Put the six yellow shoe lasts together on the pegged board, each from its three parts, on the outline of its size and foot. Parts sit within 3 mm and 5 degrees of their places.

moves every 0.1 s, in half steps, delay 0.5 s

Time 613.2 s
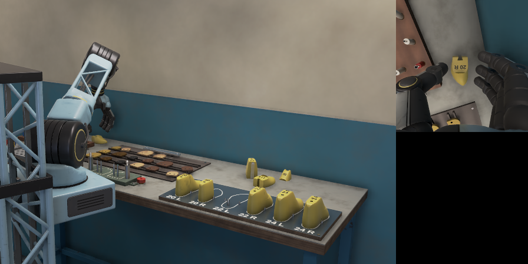C513 R383631822492597524577491563056t500459675i530539678m500539678r470539678e413541695

R503514497
R505530494500498500500
R505544494
R501544497
R499536498
R500524500e508514506
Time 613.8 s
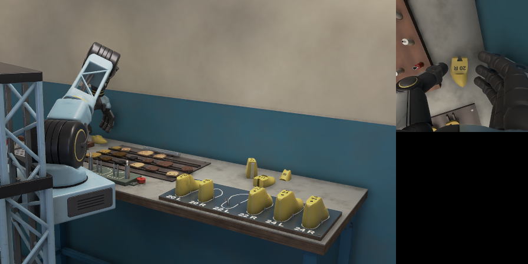C513 R383631822492596525577490563056t500459675i530539678m500539678r470539678e413541695

Re509508501
R502502499
hold
hold
Rm500490500
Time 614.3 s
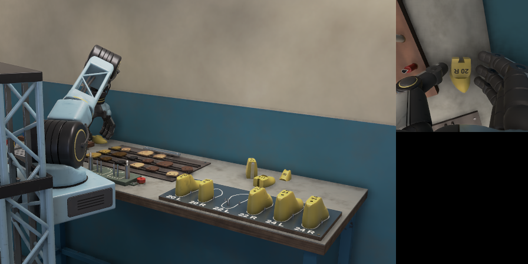C513 R383641821491597525576491564056t500459675i530539678m500539678r470539678e415544696

Rt500513500m500489500
Rt500514500m500490500
hold
Rm500494499
Rm500489498
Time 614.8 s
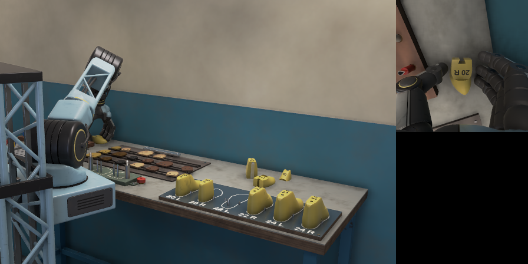C513 R383642821491597525576491564055t500459675i530539678m500537678r470539678e415545696

Rm500486497
Rm500485496
Rm500484496
Rm500484495
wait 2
R501482497
R504460492500498500500
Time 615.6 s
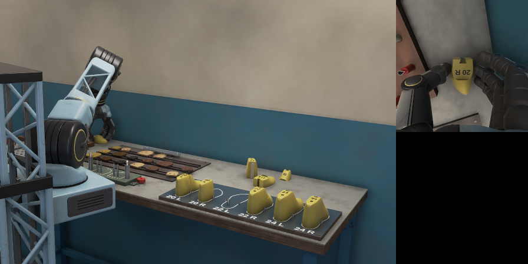C513 R383642821491597525576491564040t500467677i530539678m500530679r470539678e415545696

R518426478500492500500
R534408456500486500500
R556406426500480500500
R569422405498474501500
R580452393498468501500e596412420
